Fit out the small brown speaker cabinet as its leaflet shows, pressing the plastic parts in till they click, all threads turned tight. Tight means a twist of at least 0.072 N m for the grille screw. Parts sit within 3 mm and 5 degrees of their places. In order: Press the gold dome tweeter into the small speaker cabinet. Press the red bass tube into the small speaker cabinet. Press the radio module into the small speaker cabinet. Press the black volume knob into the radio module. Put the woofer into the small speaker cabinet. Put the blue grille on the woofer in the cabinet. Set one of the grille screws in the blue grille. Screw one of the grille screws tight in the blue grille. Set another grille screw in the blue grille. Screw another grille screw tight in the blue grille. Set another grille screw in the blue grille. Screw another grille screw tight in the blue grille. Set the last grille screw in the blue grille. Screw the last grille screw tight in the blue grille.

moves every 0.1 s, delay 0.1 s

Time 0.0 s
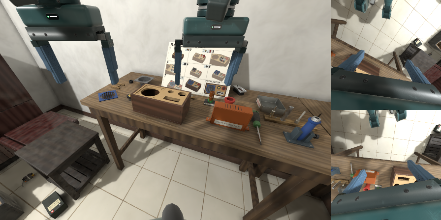C536 R524532321500600500400500506110e585490280 L457528315500600500400500505110e399487269 E503536

hold
R500498500 L500498500
R500493500e500493500 L500493500e500493500
R500486500e500485500 L500486500e500485500
R500480500e500480500 L500480500e500479500
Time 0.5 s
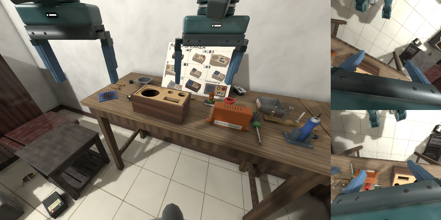C536 R524531321500600500400500506110e585491280 L457528315500600500400500505110e399487269 E503536

R500476500e499478500 L500476500e501478500
R500474500e499477500 L500473500e501478500
R500476500e500478500 L500476500e500478500
R500478500e500478500 L500478500e500478500
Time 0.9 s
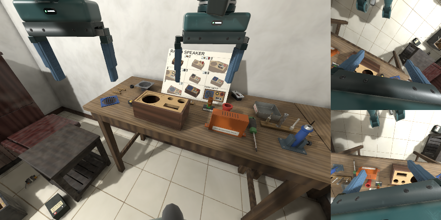C536 R524530321500600500400500506110e584491280 L457527315500600500400500506110e400487269 E503536

R500479500e500478500 L500479500e500478500
R500479500e500479500 L500479500e500479500
R500480500e500480500 L500480500e500479500
R500479500e500479500 L500479500e500479500
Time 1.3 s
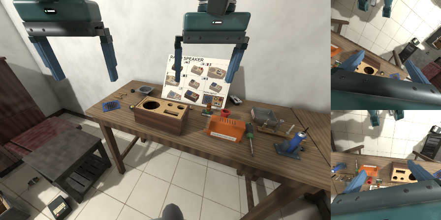C536 R524530321500600500400500506110e584491280 L457527315500600500400500506110e400487269 E503536

R500479500e500479500 L500479500e500479500
R500479500e500479500 L500479500e500479500
R500480500e500479500 L500480500e500479500
R500482500e501480500 L500482500e499480500
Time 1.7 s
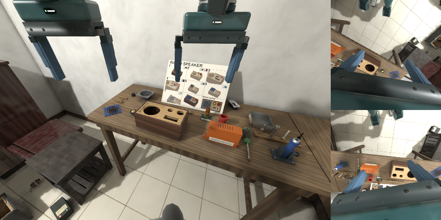C536 R524530321500600500400500506110e584491280 L457527315500600500400500505110e400487269 E503536

R500487500e502482501 L500487500e498482501
R500494500 L500494500
hold
hold
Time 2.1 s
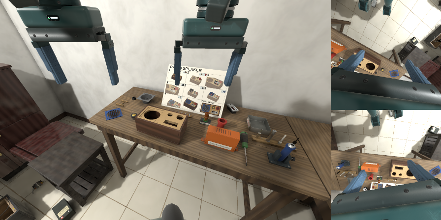C536 R524532321500600500400500506110e585490280 L457529315500600500400500506110e399487269 E503536

hold
hold
hold
B505500500
B515499501
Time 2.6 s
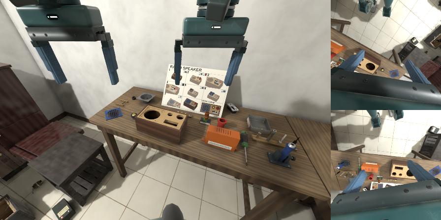C536 R524532321500600500400500506110e585490280 L457529315500600500400500505110e399487269 E503536

B527497503
B539496504
B549495505
B558494505
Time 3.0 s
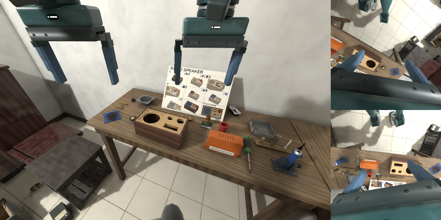C536 R524532321500600501400500506110e585490280 L457528315500600500400500506110e399487269 E503536

B562494505
B564494506
B564494506
B562494506
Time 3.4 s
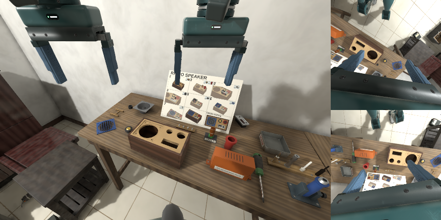C536 R524532321500600500400500506110e585490280 L457529315500600500400500505110e399487269 E503536

B557494505
B549495505
B540496504
B529497503
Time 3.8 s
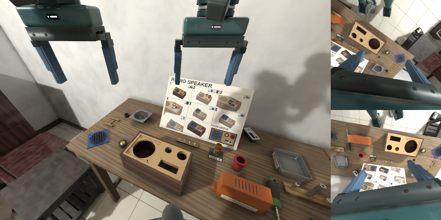C536 R524532321500600500400500506110e585490279 L457529315500600500400500505110e399487269 E503536

B517498501
hold
hold
hold
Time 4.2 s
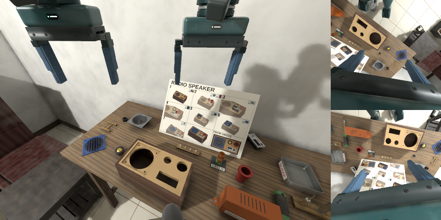C536 R524532321500600500400500506110e585490279 L457529315500600500400500505110e399487269 E503536

hold
hold
hold
hold
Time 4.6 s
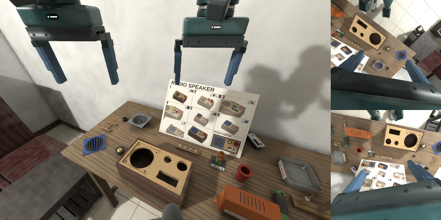C536 R524532321500600500400500506110e585490280 L457529315500600500400500506110e399487269 E503536

E496504
E481518
E464533
E459538
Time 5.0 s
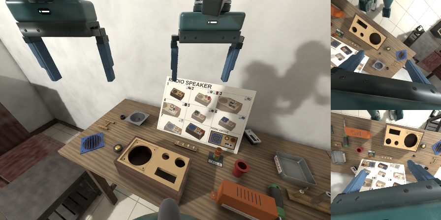C538 R520531322500600500400500502110e583489283 L454528313500600500400500502110e398486265 E500538

hold
hold
hold
hold
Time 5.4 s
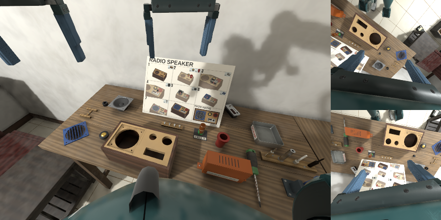C545 R509528325500600500400500490110e575487294 L444525309500600500401500490110e394483254 E493545

hold
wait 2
R514506499500502500500 L496512507500496500460e494510508
R530512497500504500500 L491525515500493500460e490516513
R541516497500505500500 L487536522500491500460
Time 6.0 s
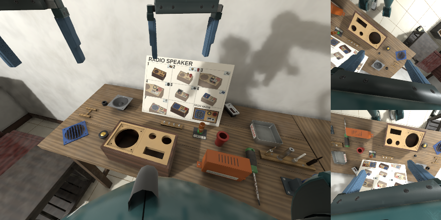C545 R512530325500600501400500492110e577487294 L442528310500600500401500486104e393484255 E493545

R546517496500505500500 L485540524500491500460
R548519495500505500500 L483542525500491500466
R548519495500505500500e541517483 L484542526500492500500e497514514
R548519496499505499500e539518480 L484543526500492500500e496518516
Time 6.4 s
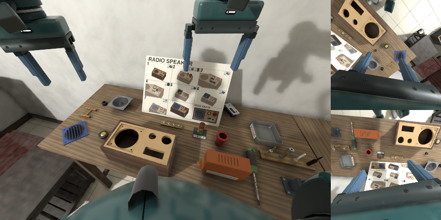C545 R532538322500600501400500499110e595494289 L436545321500600500404500473068e390492262 E493545

R548518496499505499500e537521479 L484544525501491500500e494524518
R548519496500505500500e536524478 L486546523501491500500
R548518495500505500500 L488547519500491500500e496524516
R549518495500505499500 L492549513500491500500e495527515
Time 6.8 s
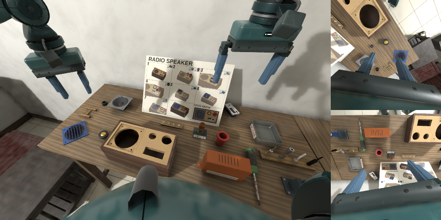C545 R552546320499600500400499507110e612503280 L430565331500600500408500461056e388501269 E493545

R548519496500505499500 L494551509501491500500
R548519496500505499500 L497552504501492500500e496526511
R548519495500506500500 L500551501500492500500e496527510
R548518495500506500500 L501547500500491500500
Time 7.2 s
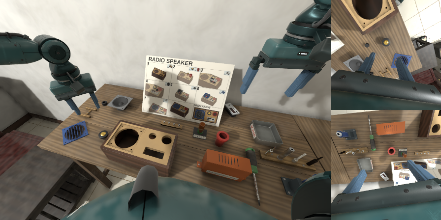C545 R573554318500600500401500514110e624516269 L428587334500600500414500449056e386512274 E493545

R547518496500505499500 L500542500500491500500
R543517496500505499500 L500536500501491500500
R538515497500505499500 L500530500501491500500
R532512497500505500500 L500522500500492500500e499517504
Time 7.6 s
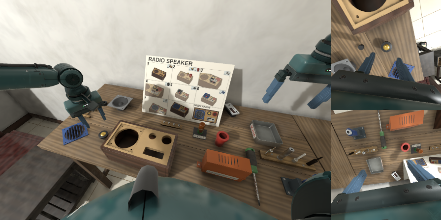C545 R592562316500600500403500522110e631530257 L427604334500600500422500438056e386521278 E493545

R526509498500505500500 L500516500500492500500e498515502
R515505499 L500509500
hold
L500500500500500500500
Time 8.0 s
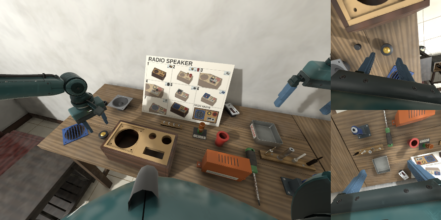C545 R601565315499600500404499527110e632536252 L428610334500600500427500431056e386526280 E493545

R499500500
hold
hold
R500500500 L501510497
L502521495
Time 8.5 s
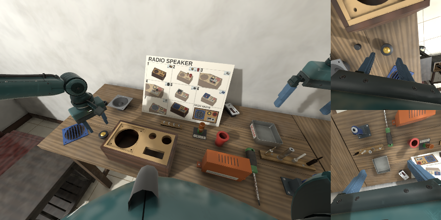C545 R601565315500600500404500527110e632536252 L428610334500600500427500431056e386526280 E493545

L502526496
L501523499
L500519500
L500513500
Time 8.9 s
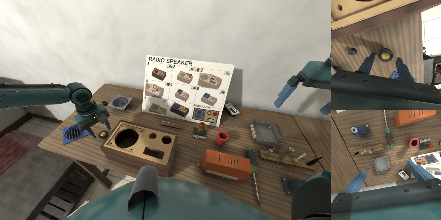C545 R601565315500600500404500527110e632536252 L428619333500600500427500431056e387530281 E493545

L500507500
hold
hold
L500500500500500500460
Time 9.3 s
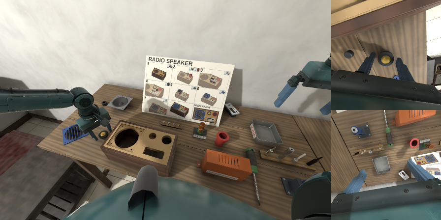C545 R601565315500600500404500527110e632536252 L428623333500600500427500431056e387532282 E493545

L500500500500500500460
L500500500500500500460
L500500500500500500460
L500500500500500500490
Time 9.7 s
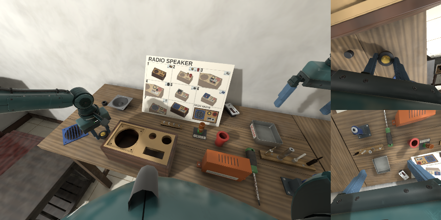C545 R601565315500600500404500527110e632536252 L428623333500600500427500431040e387532282 E493545

L500500500500500500490
L500500500500500500490
L500500500500500500490
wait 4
L500486500
L500471500e497485495
L500458501500499500500e496478492
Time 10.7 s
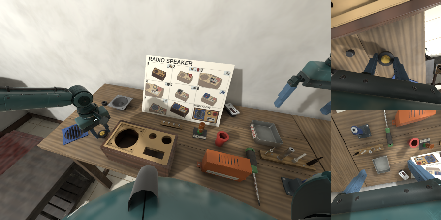C545 R601565315500600500404500527110e632536252 L428619333500600500427500431040e387531281 E493545

L501453500e496476490
L504450499500499500500
L511452497500498500500
L523460494
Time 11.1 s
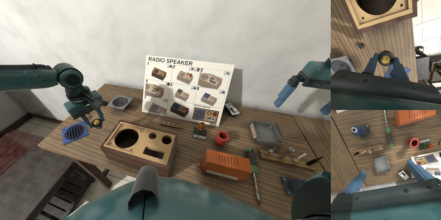C545 R601565315500600500404500527110e632536252 L429599333500600500428500430040e385522277 E493545

L536470492499499501500
L545482490499499501500e520484515
L549490489500499500500e524487518
L550495488500499499500e525490518
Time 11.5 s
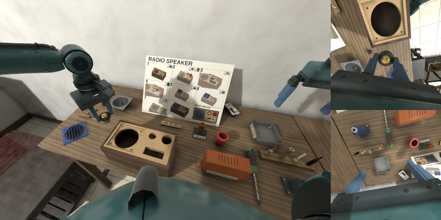C545 R601565315500600500404500527110e632536252 L445588329499600500430499429040e390515280 E493545

L551496488500499499500e528492519
L550496488500499499500e531492519
L550495489500498499500
L545496490
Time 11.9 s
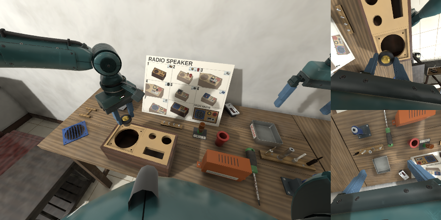C545 R601565315500600500404500527110e632536252 L467586324500600500431500428040e402511288 E493545

L541498490500499500500
L534500492500499500500
L528503493
L519508496500499499500
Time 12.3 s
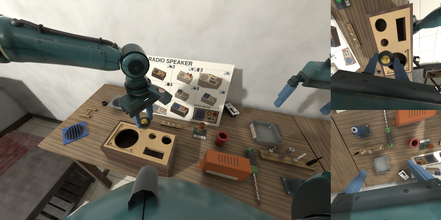C545 R601565315500600500404500527110e632536252 L483585320499600500433500426040e415509294 E493545

L511510498500498499500
L504507499500499500500
hold
hold
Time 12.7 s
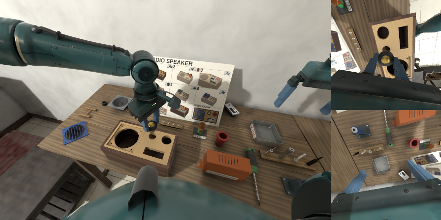C545 R601565315500600500404500527110e632536252 L487589319500600500434500425040e420511296 E493545

hold
hold
L500509500e502501501
L500518499e503505503
L500521499e503508504
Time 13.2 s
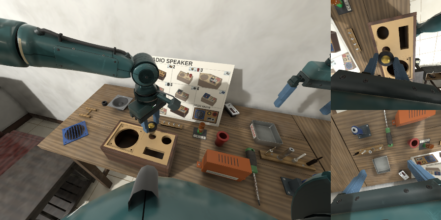C545 R601565315500600500404500527110e632536252 L487591319500600500434500425040e420511297 E493545

L500519500
L500516500
L500511500
L500506500
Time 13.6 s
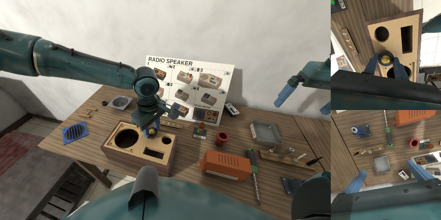C545 R601565315500600500404500527110e632536252 L487599318500600500434500425040e421515298 E493545

hold
hold
hold
L500506500
L500512500
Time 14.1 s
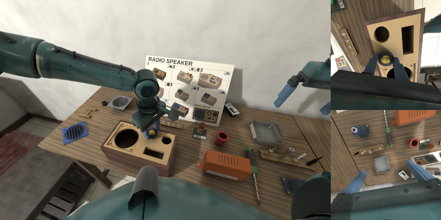C545 R601565315500600500404500527110e632536252 L487600318500600500434500425040e422515299 E493545

L500513500
L500510500
L500510500
L500514500
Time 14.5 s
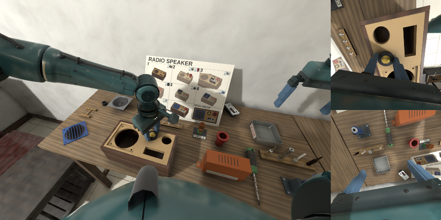C545 R601565315500600501404500527110e632536252 L487603319500600500434500425040e422518300 E493545

L500516500
L500518500
hold
hold
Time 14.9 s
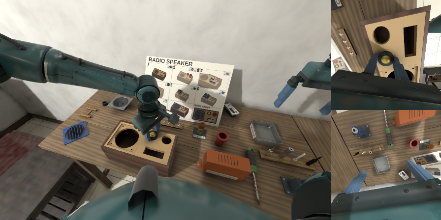C545 R601565315500600501404500527110e632536253 L487604319499600501434500425040e423518301 E493545

hold
L500513500
L500508500
L500503500
L500499500
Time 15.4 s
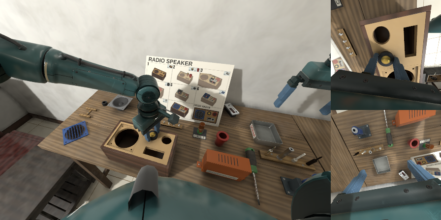C545 R601565315500600501404500527110e632536252 L487604319499600500434500425040e422518300 E493545

L500498500
hold
hold
L500499500500500500512
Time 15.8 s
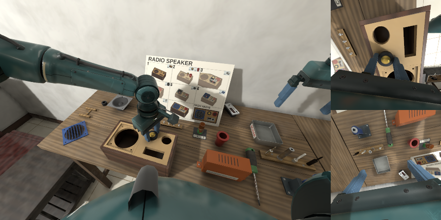C545 R601565315500600500404500527110e632536252 L487604318500600500434500425040e422518299 E493545

Le502498500
L500500500
hold
hold
hold
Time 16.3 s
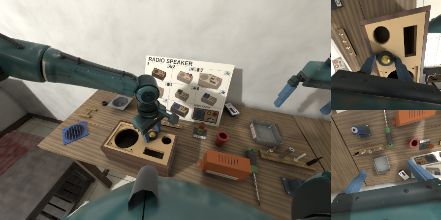C545 R601565315500600500404500527110e632536252 L487604318500600500434500425052e422518299 E493545

R490509502500511500460 L499487500
R479518504500523500460 L495474499
R469526506500527500460 L482468495e481481487
R465529506500527500467 L469471492e469481481
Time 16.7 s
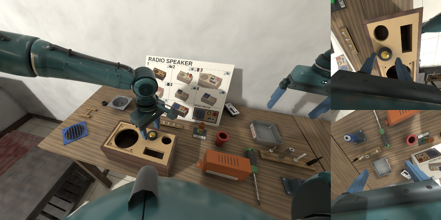C545 R595570316500600500412500547093e632535253 L485597318500600500434500425052e420515298 E493545

R462531506500527500500 L459476490e461487477
R461532507500527501500 L453483488e457491473
R462532507500527501500 L451487487
R463531507500527501500 L451488487
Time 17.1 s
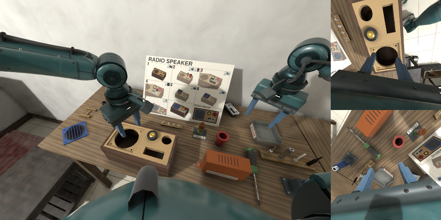C545 R579584319500600500437500577065e629530262 L468587314500600500434500425052e404509289 E493545

R466529506500528501500 L451489487
R470526506501527500500 L451489487
R476523505501527500500e487501524 L451489487e465505458
R481521504500527500500e489506520 L450488488
